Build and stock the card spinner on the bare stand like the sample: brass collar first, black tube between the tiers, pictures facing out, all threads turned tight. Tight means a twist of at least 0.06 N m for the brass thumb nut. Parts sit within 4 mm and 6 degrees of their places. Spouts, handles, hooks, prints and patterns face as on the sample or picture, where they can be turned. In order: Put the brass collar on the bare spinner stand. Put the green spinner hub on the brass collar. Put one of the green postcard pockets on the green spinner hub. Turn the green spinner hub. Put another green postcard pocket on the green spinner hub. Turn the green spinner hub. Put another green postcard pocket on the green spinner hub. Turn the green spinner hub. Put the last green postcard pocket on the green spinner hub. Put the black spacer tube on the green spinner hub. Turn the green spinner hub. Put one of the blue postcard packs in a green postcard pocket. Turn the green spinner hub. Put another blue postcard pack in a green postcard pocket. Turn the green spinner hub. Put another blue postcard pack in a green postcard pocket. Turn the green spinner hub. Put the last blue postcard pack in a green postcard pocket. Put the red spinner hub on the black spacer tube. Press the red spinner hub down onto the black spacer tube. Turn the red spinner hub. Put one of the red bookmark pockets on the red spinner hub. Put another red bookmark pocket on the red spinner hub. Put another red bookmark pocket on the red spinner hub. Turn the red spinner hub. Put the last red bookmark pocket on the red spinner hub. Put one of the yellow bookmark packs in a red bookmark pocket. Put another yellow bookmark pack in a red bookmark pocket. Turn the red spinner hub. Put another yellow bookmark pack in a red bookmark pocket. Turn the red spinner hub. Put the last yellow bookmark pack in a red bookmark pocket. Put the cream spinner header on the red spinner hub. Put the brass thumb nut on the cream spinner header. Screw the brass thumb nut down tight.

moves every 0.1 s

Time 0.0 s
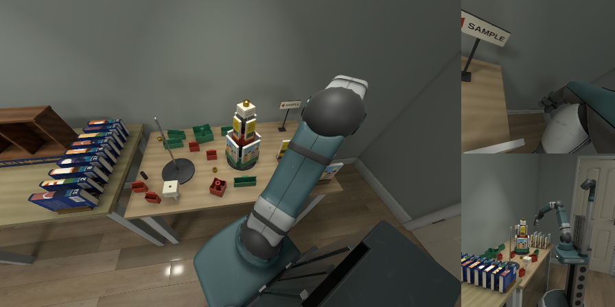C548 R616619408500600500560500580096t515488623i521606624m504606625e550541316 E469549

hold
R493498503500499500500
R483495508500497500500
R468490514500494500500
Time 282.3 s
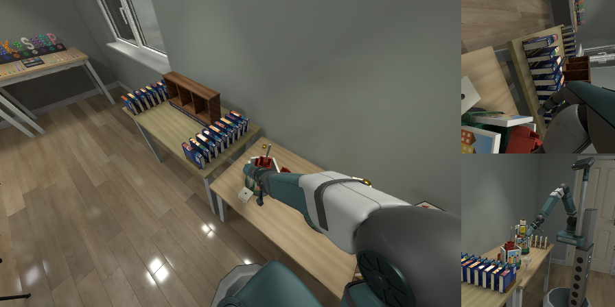C550 R533652348541582539424507564049t515502625i515591626m506543574e546538254 E555550

R525488454484498493500
R522490460486498494500
R518491467488499495500
R514494477491499497500
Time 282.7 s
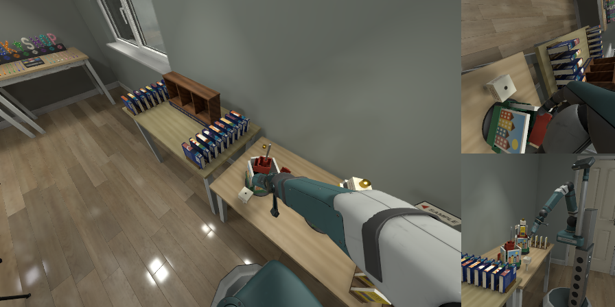C550 R542648331548584525424526559049t515502625i515591626m506543574e549533241 E555550

R510496485494500498500
R506498493497500499500
hold
hold
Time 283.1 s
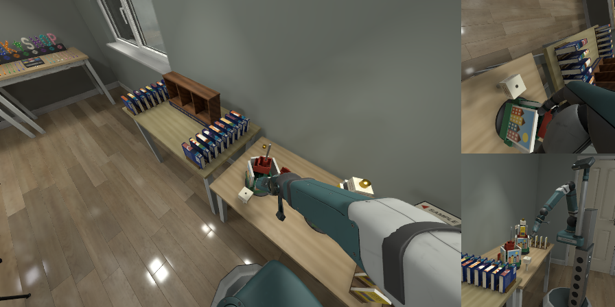C550 R544647327549585520424531557049t515502625i515591626m506543574e550532238 E555550

R500500500
B501500500
B508500500
B520500500
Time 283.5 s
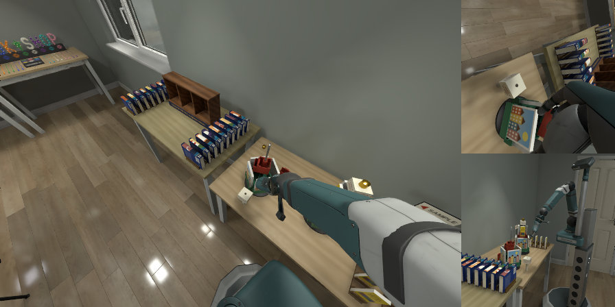C550 R545646327550584520424531557049t515502625i515591626m506543574e550532238 E555550

B535500500
B547500500
B556500500
B561500500
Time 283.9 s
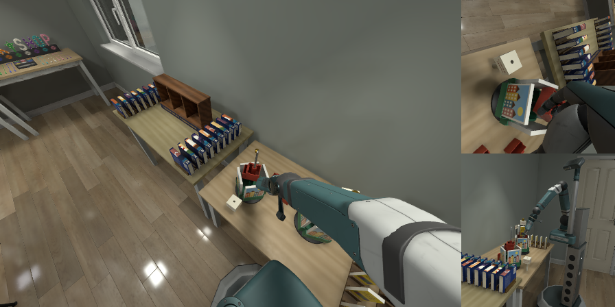C550 R545647327549585520424531557049t515502625i515591626m506543574e548532236 E555550

B563500500
B561500500
B554500500
B544500500
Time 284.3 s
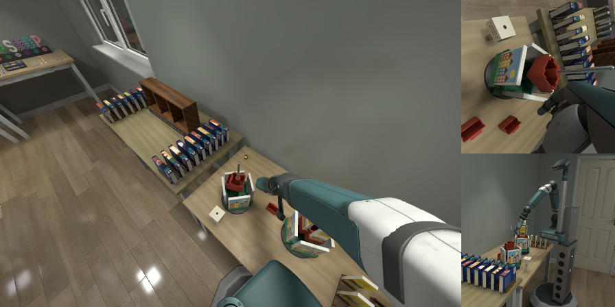C550 R544647327549585520424531557049t515502625i515591626m506543574e548532236 E554550

B531500500
B516500500
hold
hold
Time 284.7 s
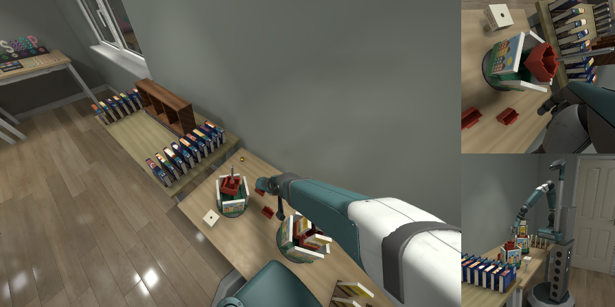C550 R544647327549585520424531557049t515502625i515591626m506543574e550532238 E555550

hold
hold
hold
hold
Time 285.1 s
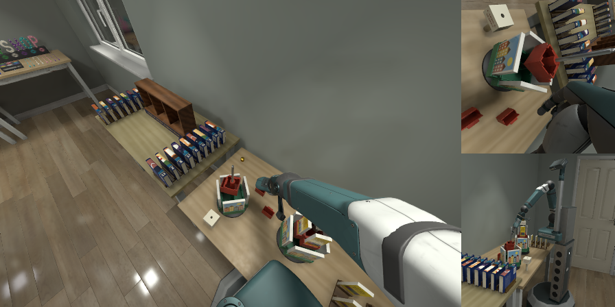C550 R544647327549585520424531557049t515502625i515591626m506543574e550532238 E555550

R501512501t500497500i500503500
R502527502
R506544502500501500500
R509556501500503500500
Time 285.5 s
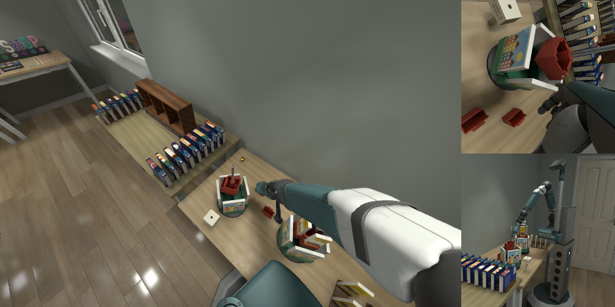C550 R546660327550584520425531558054t515499625i515593626m506543574e550535246 E555550

R512564500500503500500
R511564499500503500500
R506558499
R500549499
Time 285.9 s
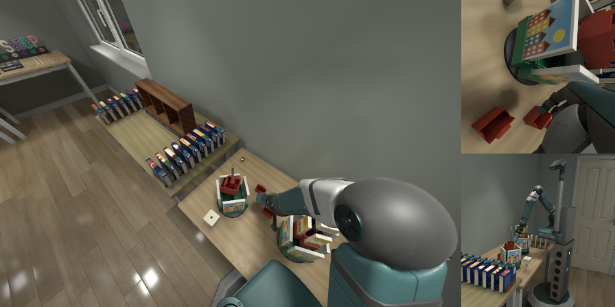C550 R550685327550585517427531561054t515499625i515594626m506543574e549547268 E555550

R497536499501499500500
R496523499
R497510500500499500500
R498503500
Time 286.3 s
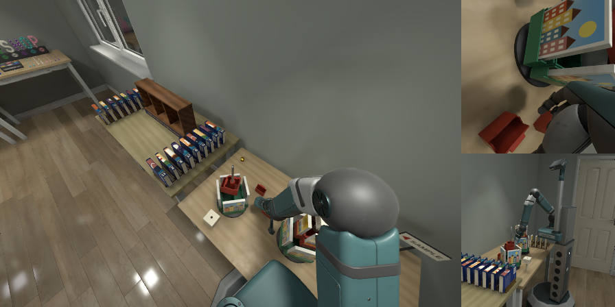C550 R549694327550585518426531560054t515499625i515594626m506543574e548555277 E555550

hold
hold
R505503495501501500500
R510507491501502500500
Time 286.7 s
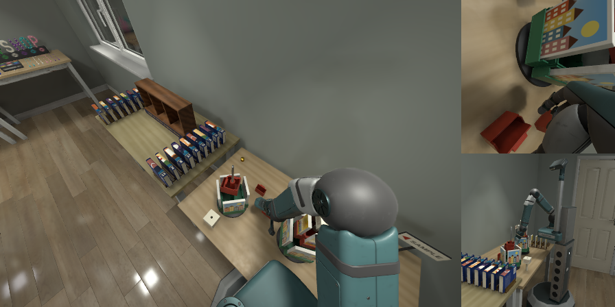C550 R550695326550584518427531561054t515499625i515594626m506543574e548555277 E555550

R509514493500502500500
R504520498
R501524500
R500523500
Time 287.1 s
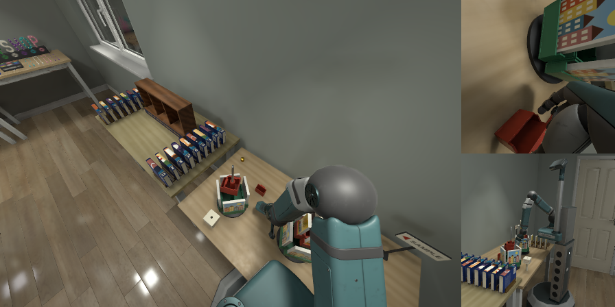C550 R551703325551584517427531562054t515499625i515594626m506543574e549561283 E555550

R500520499
R500516500
R500509500
hold
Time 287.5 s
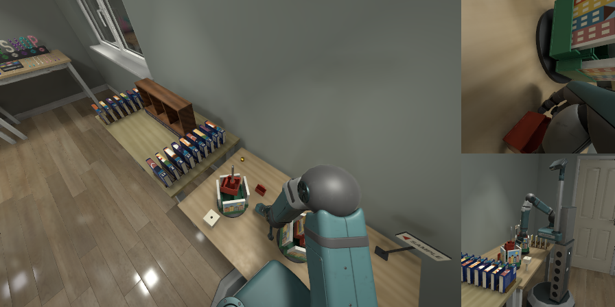C550 R551709325551584517427531562054t515499625i515594626m506543574e549567287 E555550

Rm500501501
hold
Rt500504500i500496500
hold
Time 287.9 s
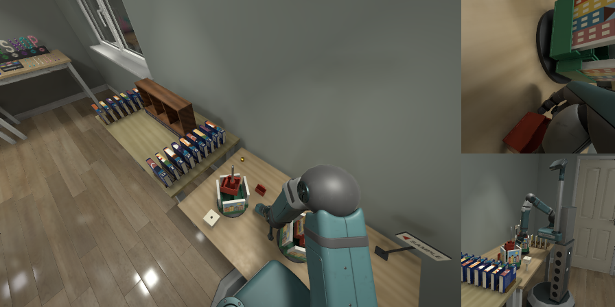C550 R551709325551584517427531562051t515501625i515591626m506544574e548567287 E555550

Ri500496500
Rt500503500i500496500
Rt500503500i500496500
Rt500503500i500496500
Rt500503500i500496500
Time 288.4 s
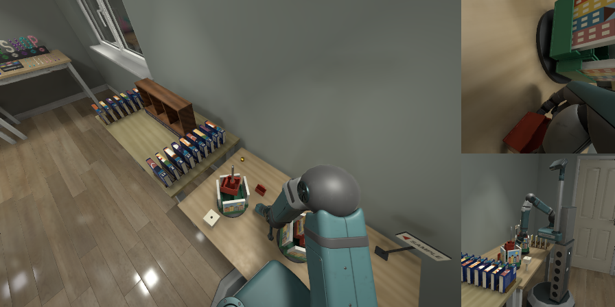C550 R551709325551584517427531562044t515505625i515586626m506544574e548567287 E555550

Rt500503500i500496500
Rt500499500i500496500
Rt500498500i500495500
Rt500502500i500498500
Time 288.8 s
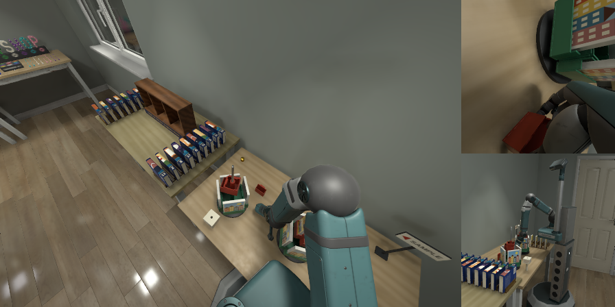C550 R551709325551584517427531562043t515505625i515582626m506544574e548567287 E555550

Rt500509500i500494500m500500498
Rt500514499i501490499m500500497
Rt500514500i501489499m500500497
R500499500t500514499i501486498m500500497
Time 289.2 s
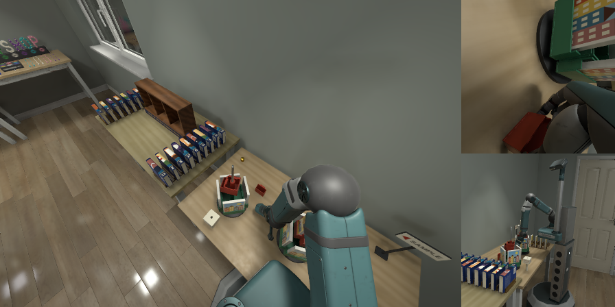C550 R551709325551584517427531562039t515508624i515581626m506544572e548567287 E555550

R500494500t501514499m500500497
R499486498m500500497
R494475489500498500500m500500497
R487466478500496500500
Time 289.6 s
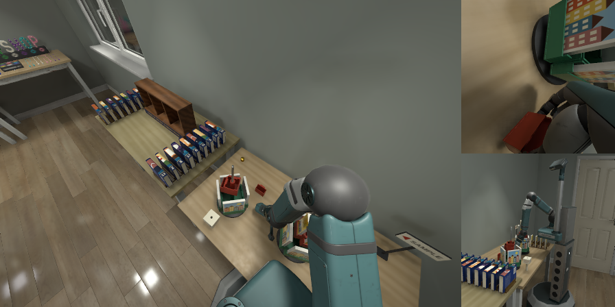C550 R550703323550585518427531561038t515509624i515581625m506544568e548561283 E555550

R479459470500493500500m500500497
R473456467500491500500
R475462473500491500500m500500497
R485479486
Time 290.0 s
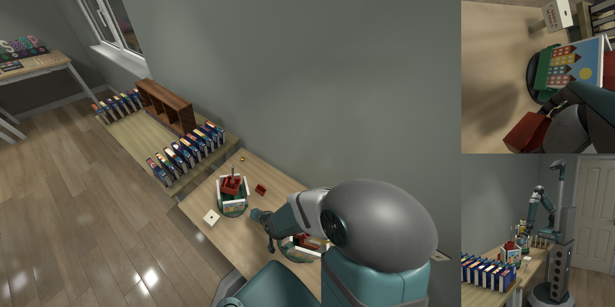C550 R541686311548584524420530552038t515509624i515581625m506544565e544546266 E555550

hold
R499500501499500500500m500501499
hold
hold
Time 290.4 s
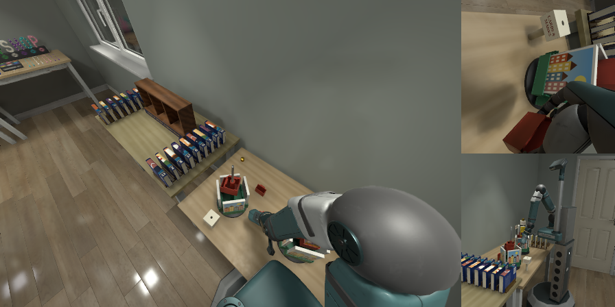C550 R539685310548584524420531551039t515509624i515581625m506545563e543544264 E555550

R500490502
R500477504
R499461507
R498449509
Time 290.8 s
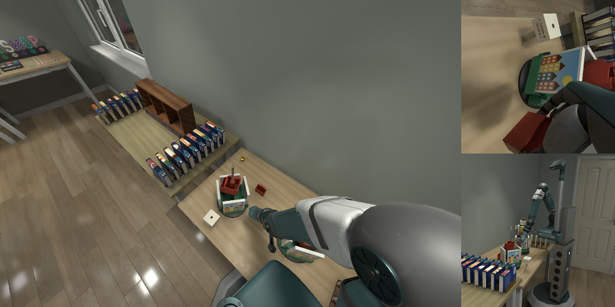C550 R539676312548584524420531551039t515509624i515581625m506545563e545539255 E555550

R494443511500499500500
R486445511500497501500
R468458508500493501500
R452475506500490501500
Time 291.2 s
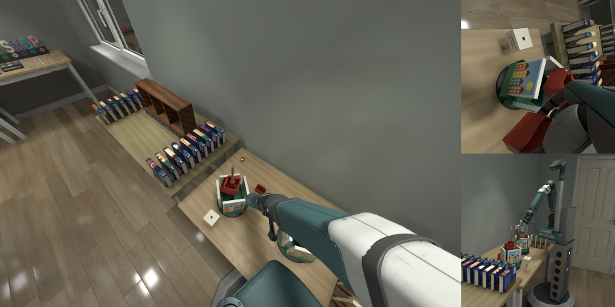C550 R532654316546585527417530547039t515509624i515581625m506545563e548532236 E555550

R442490504500488502500
R438500503499488502500
R442507505499489502500
R450512510500492502500
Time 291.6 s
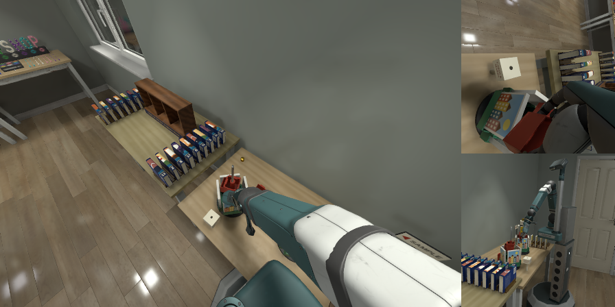C550 R509652318540586533410529532039t515509624i515581625m506545563e542534240 E555550

R465519517
R479524521
R489522519
R494515513
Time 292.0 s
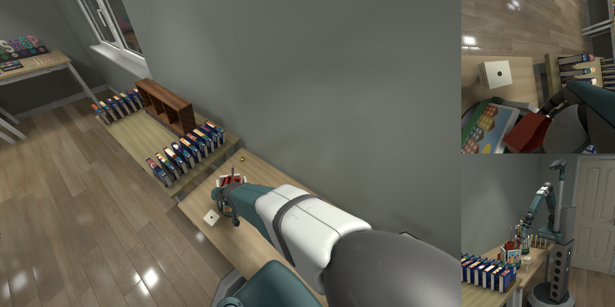C550 R499660326538586534409528530039t515509624i515581625m506545563e534539251 E555550

R497507506
R499502502500500500500
hold
Rt500513499i502485498
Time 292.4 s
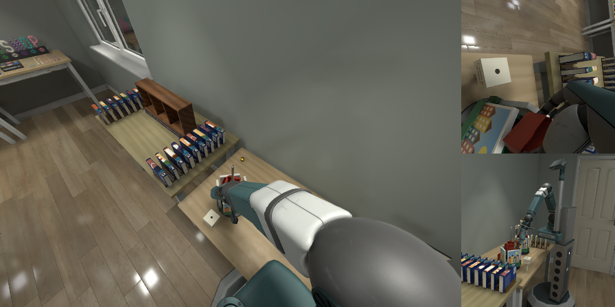C550 R498662328538586534409528530039t515509624i515581625m506545563e533541254 E555550

hold
hold
R501500505499502500500
R503500510498504500500
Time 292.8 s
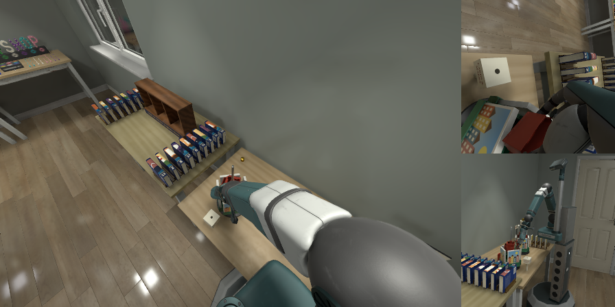C550 R498662328538586533409528530039t515509624i516581625m506545563e533541254 E555550

R503500513497505500500
R503501511497504500500
R502504507
R501507503500501500500
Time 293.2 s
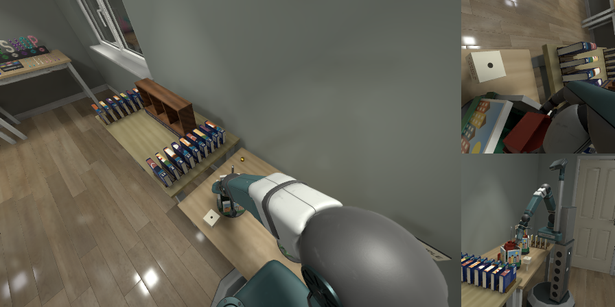C550 R499663332540587528411530534039t515509624i516581625m506545563e532543257 E555550

R501510501
R501510500
R500510500
R500508501
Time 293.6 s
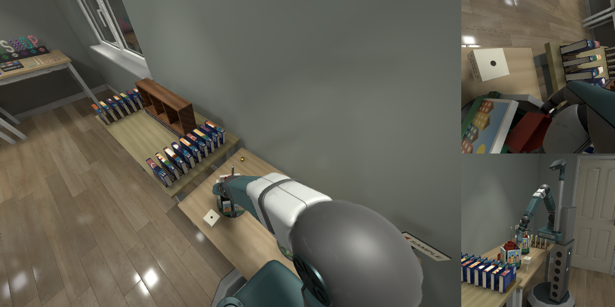C550 R499667332540587528411529534039t515508624i516580625m506545563e531544260 E555550

R500506501
hold
Ri500488499
hold
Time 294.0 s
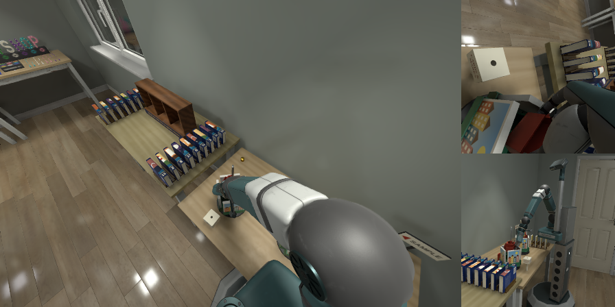C550 R499668333539587529411529535040t515507624i515579625m506545563e531545261 E555550

R501502500
R501497500
R501490500
R500487499
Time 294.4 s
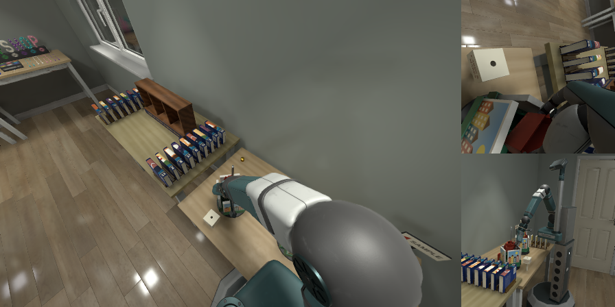C550 R499666332540587528411529534039t515509624i515581625m506545563e532544259 E555550

R499487498
hold
R500497499
hold
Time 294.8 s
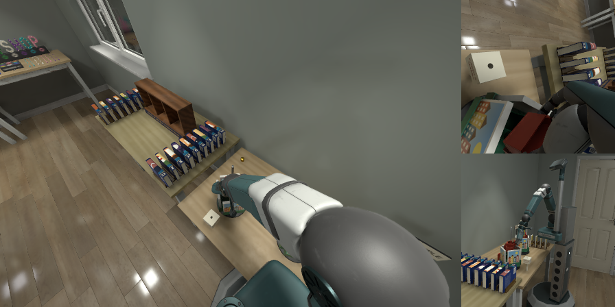C550 R499663332539587528411529534039t515509624i515581625m506545563e533542257 E555550

hold
R500500500
hold
R500500501500501500500
R500500502499502501500
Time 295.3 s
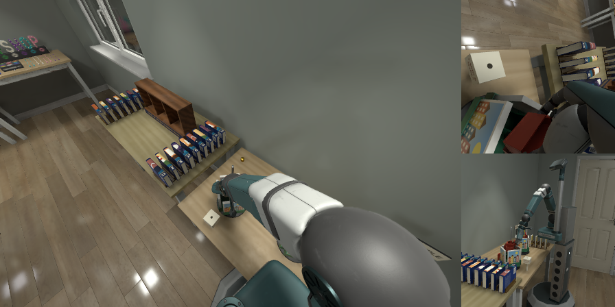C550 R499662332539588528411529535039t515509624i515581625m506545563e532542257 E555550

R500500502499504501500
R500500502499504502500
R500500502499504502500
R500501503499504502500
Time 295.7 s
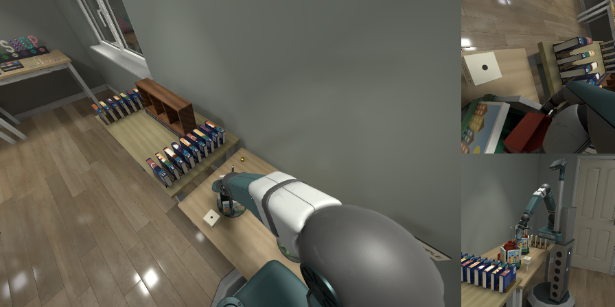C550 R499663333539589524412528540039t515509624i515581625m506545563e532543258 E555550

R500501503499503501500
hold
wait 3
Ri501486498
R501502501
